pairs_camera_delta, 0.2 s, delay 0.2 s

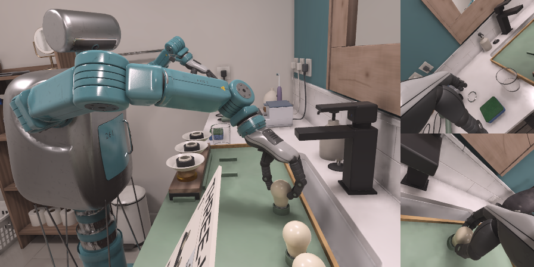R 178 120 582, 10 96 28, 69 14 -71, 37, tips 15 21 124, 24 72 125, 6 74 125. L 10 -194 1170, 9 96 28, -99 6 14, 96, tips 15 12 123, 21 -106 124, 4 -106 125. Base. Camera 368, -9 -96 -28

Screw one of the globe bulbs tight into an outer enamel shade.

R: position x=-4 y=-38 z=-11 grip=-15 thumb thumb_x=+1 thumb_y=+15 thumb_z=-3 index index_x=-1 index_y=-10 index_z=-2 middle middle_x=+0 middle_y=-9 middle_z=-2
